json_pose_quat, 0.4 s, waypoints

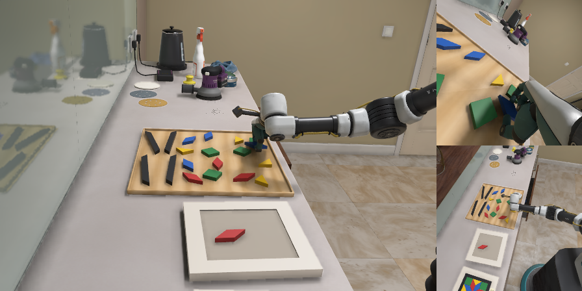R 340 -702 17, -4 -12 -99, -27 -95 13, 15, tips 17 25 107, 18 67 108, 6 44 65, -10 41 58, -21 40 52. Base. Camera 925 450 548, -34 -86 -38, -94 34 6
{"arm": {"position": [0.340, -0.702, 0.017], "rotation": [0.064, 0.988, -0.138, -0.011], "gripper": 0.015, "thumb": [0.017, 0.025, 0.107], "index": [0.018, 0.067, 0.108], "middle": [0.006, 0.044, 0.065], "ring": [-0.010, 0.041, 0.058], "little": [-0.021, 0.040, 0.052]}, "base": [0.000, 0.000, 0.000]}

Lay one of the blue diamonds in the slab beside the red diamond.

{"arm": {"position": [0.371, -0.644, 0.052], "rotation": [0.062, 0.997, -0.040, -0.005], "gripper": 0.000, "thumb": [0.017, 0.029, 0.105], "index": [0.018, 0.062, 0.106], "middle": [0.006, 0.045, 0.063], "ring": [-0.010, 0.042, 0.056], "little": [-0.021, 0.041, 0.051]}}
